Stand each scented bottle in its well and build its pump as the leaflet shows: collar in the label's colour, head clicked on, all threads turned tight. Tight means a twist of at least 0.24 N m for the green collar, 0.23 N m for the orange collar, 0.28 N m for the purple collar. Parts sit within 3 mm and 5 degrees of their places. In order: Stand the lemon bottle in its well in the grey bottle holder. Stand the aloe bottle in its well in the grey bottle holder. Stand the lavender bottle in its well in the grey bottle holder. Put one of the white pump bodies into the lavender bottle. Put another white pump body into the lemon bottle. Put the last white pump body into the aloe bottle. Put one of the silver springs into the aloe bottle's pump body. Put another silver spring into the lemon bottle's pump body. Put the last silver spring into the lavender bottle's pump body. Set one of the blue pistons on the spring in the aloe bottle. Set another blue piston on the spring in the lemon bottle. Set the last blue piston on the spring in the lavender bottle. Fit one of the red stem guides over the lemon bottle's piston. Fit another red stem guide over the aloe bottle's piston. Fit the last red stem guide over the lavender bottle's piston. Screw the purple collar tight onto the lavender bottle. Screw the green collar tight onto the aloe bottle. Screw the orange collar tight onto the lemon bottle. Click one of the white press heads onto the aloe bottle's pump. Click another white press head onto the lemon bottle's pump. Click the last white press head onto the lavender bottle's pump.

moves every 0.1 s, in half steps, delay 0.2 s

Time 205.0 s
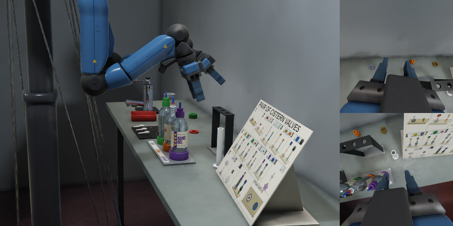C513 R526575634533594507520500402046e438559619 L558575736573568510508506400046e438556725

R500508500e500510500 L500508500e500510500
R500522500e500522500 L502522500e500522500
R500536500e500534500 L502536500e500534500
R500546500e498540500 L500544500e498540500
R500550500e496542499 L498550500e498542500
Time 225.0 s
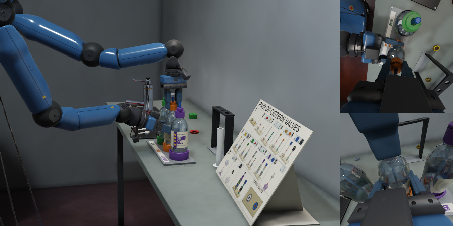C513 R508618684591534524525500403062e398586615 L504596683500600500598500518033e424543688

L500502500500602500500
L500502500500602500500
L500502500500602500500
L500502500500602500500
L500502500500602500500
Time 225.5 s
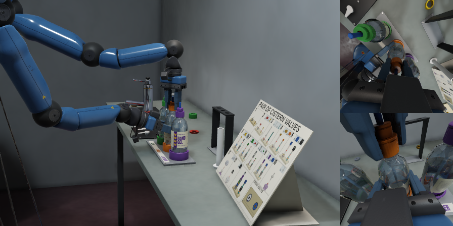C513 R508618684591534524525500403062e398586615 L504596683500600500571500429033e424543688

L500502500500602500500
L500502500500602500500
L500502500500602500500
L500502500500602500500
L500502500500602500500
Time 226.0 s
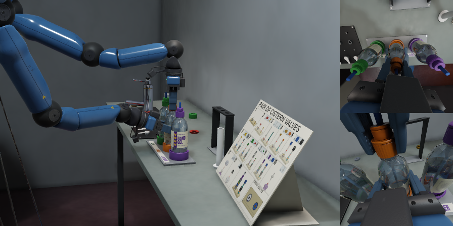C513 R508618684591534524525500403062e398586615 L504596683500600500482500402033e425543688

L500502500500602500500
L500502500500602500500
L500502498500604500500
L500502498500604500500
L500502500500602500500
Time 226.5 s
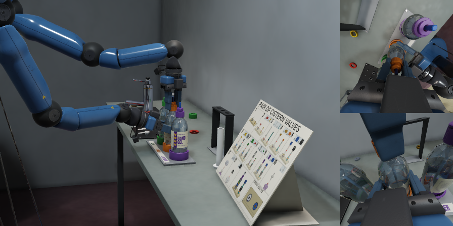C513 R508618684591534524525500403062e398586615 L504596683500600500408500460033e425543688

L500502500500602500500
L500502500500602500500
L500502500500602500500
L500502500500602500500
L500502500500602500500
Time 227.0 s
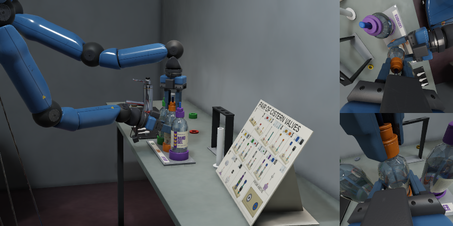C513 R508618684591534524525500403062e398586615 L504596683500600500415500553033e424543688

L500502500500602500500
L500502500500578500510
L500502500500538500500
hold
hold
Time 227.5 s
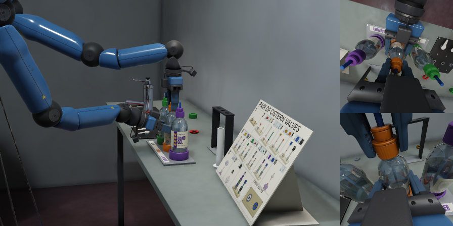C513 R508618684591534524525500403062e398586615 L504596683500600500474500597037e424543688

hold
hold
hold
hold
L498498500
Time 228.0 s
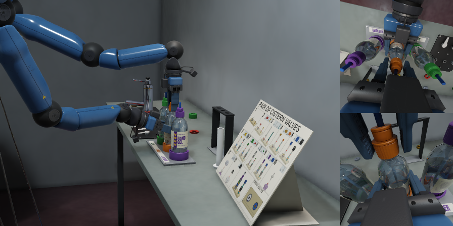C513 R508618684591534524525500403062e398586615 L504597683500600500474500597043e424543688

hold
hold
hold
L500498500500458500500
L500498500500414500500
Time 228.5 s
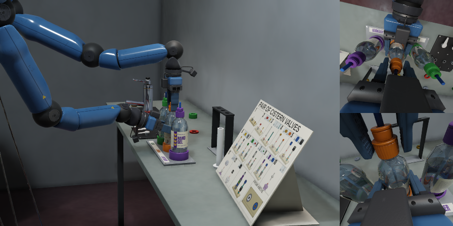C513 R508618684591534524525500403062e398586615 L504596683500600500474500597043e424544688

L500500500500398500500
L500500500500398500500
L500500500500398500500
L498500500500396500500
L498498500500396500500
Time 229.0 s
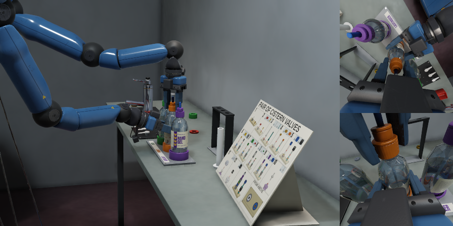C513 R508618684591534524525500403062e398586615 L504596683500600500408500540043e424543688

L500498500500398500500
L500500500500398500500
L500500500500398500500
L500500500500398500500
L500500500500398500500
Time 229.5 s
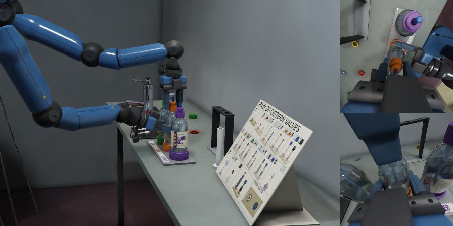C513 R508618684591534524525500403062e398586615 L504596683500600500416500446043e424543688

L498500500500398500500
L498498500500398500500
L500498500500398500500
L500500500500398500500
L500500500500398500500
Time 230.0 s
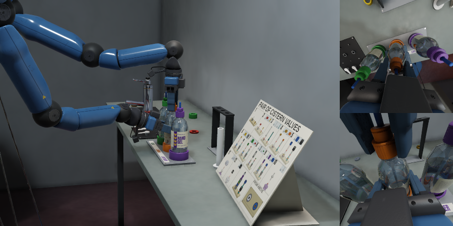C513 R508618684591534524525500403062e398586615 L504596683500600500498500400043e424544688

L500500500500398500500
L500498500500398500500
L500498500500398500500
L500500500500398500500
L498500500500398500500
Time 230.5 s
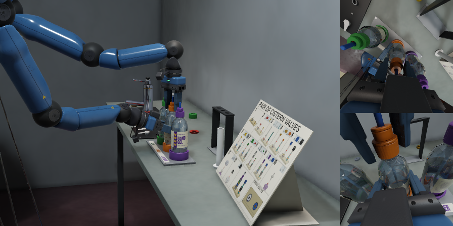C513 R508618684591534524525500403062e398586615 L504596683500600500581500442043e424543688

L498500500500398500500
L500500500500404500500
L500500500500440500500
hold
hold
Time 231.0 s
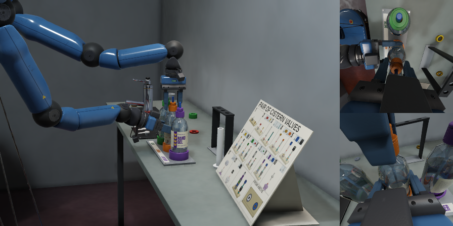C513 R508618684591534524525500403062e398586615 L504596683500600500598500522043e424543688

L500498500502500500484
hold
hold
hold
hold
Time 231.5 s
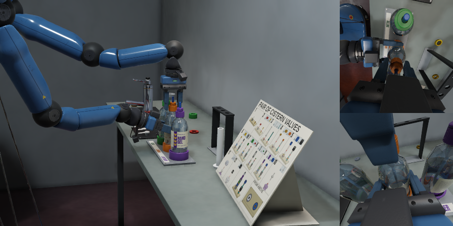C513 R508618684591534524525500403062e398586615 L504596683499600501597500523034e425543688

hold
L500500500500508500500
L500500500500542500493
L500500500500578500500
L498500500498594500504
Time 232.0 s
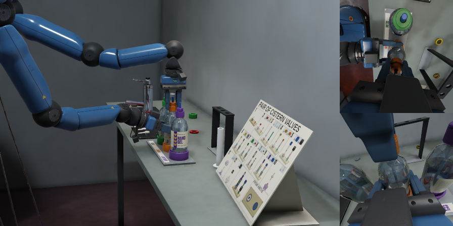C513 R508618684591534524525500403062e398586615 L504596683500600501600500509033e425543688

L498500500498596500500
L500500500500596500500
L500500500500596502500
L498500500500598502500
L498500500500598502500
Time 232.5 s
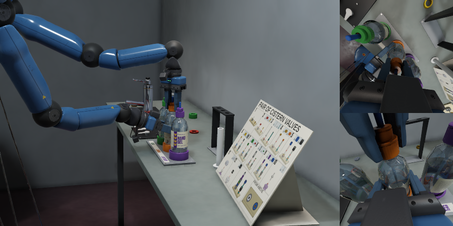C513 R508618684591534524525499403062e398586615 L504596683500600501569501427033e424543687

L498500500500596502500
L498500500500596502500
L498500500500598502500
L498500500500598502500
L498500500500596502500
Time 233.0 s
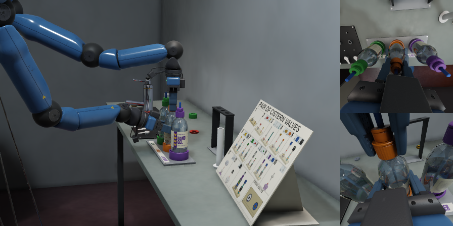C513 R508618684591534524525499403062e398586615 L504597683500600501483501401033e424544688

L498500500500594502500
L498500500500582502500
R500498500 L498500500500568502500
L498500500500562502500
L498500501502564500500
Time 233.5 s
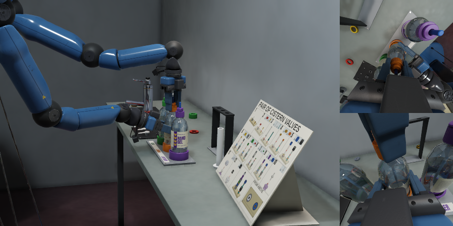C513 R508618684591534523524500403063e398586615 L504597683500600500418500443033e424544688

L498500500500566500500
L499500498500560502490
L499502498500538500500
L499502496
L499502496500506502500
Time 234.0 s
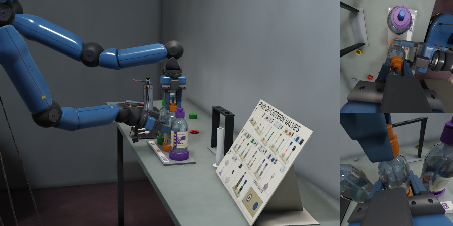C513 R507618684591534522524500403063e398586615 L504597684500600501401500489033e424544688

hold
L499502498500504502504
hold
hold
R500500500500500500500 L500500500500500500500
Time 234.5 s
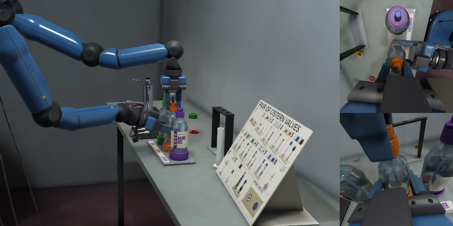C513 R508618684591535522523500403063e398586615 L504597684500600501401500490032e424543688

hold
hold
hold
R500500500500500500521 L500500500500500500514
hold
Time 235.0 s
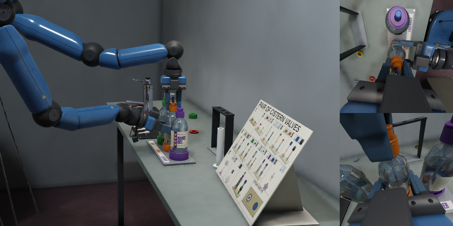C513 R508618684591535522523500403063e398586615 L504597684500600501401500490032e424543688

hold
hold
hold
hold
R494498499500498500500 L498492500500502500500
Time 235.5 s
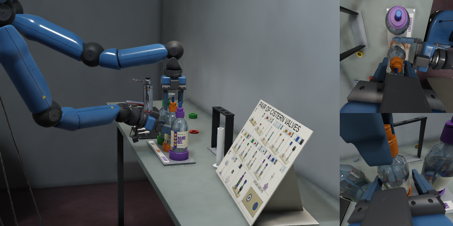C513 R508618684591535522523500403084e398586615 L504597684500600501401500490046e424543688

R482496498498494500500 L497474497500504500500
R466494495 L497452497498500500500
R445490488 L498428500498494500500
R430488482 L499416510499486498496
R421486478 L500422523497478495500
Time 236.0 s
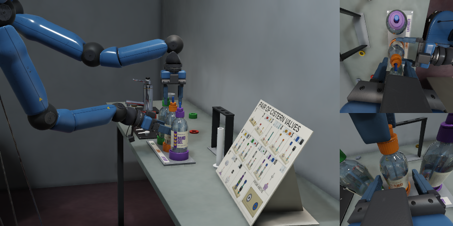C513 R500617683591535524526500403084e392589611 L504587684500600500401500489046e425542688

R421486478 L500444539497472495500
R428488482 L500470558495468495500
R444492486 L502494575495464495500
R461494490 L501514587495462495500
R479496495 L499522593496464493500
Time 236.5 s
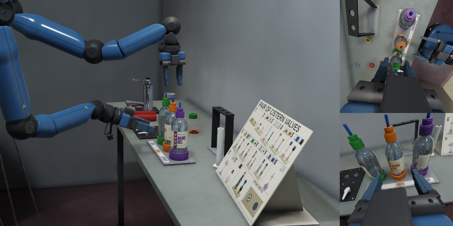C513 R480613677591535524526500403084e379593599 L504574696506600497407504462042e425542695

R492498498 L496526596496464493500
L492528597496464493500
L484528595496464493500
L474528593496464493500
L465526588496464493500
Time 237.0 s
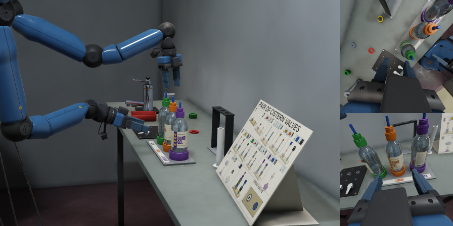C513 R478613676591535524526500403084e377594598 L502581723513599496427507433042e420548709

L457528582496464493500
L449528578496464493500
L442528574496464493500
L439528569496464493500
L439532563496462493500
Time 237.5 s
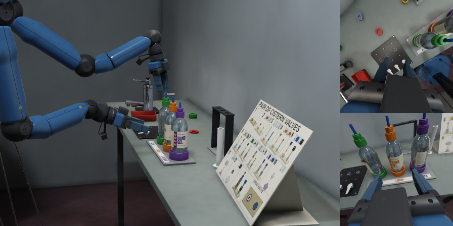C513 R478613676591535524526500403084e377594598 L490589745522598498455508411042e408561719

L443536556495462495500
L451542547495464495500
L456552543496464493500
L462564536496464493500
L467578531496464493500
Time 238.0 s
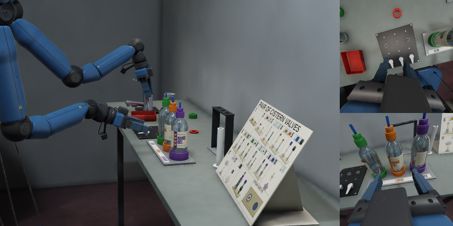C513 R478613676591535524526500403084e377594598 L475600760528596502489505401042e394573722

L475586525498466493500
L483586516497468495500
L491574510497472495500
L497554503497480495500
L498532500499488498500
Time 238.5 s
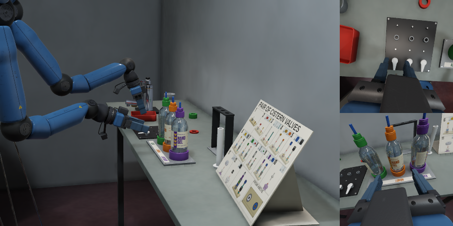C513 R478613676591535524526500403084e377594598 L470623766532594508521501402042e384580719

L500512500
hold
hold
hold
hold
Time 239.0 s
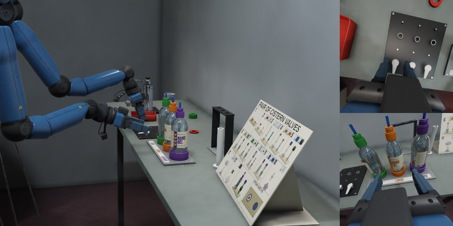C513 R478613676591535524526500403084e377594598 L470627767533594509526500403042e383581718

hold
hold
R498500501
hold
hold
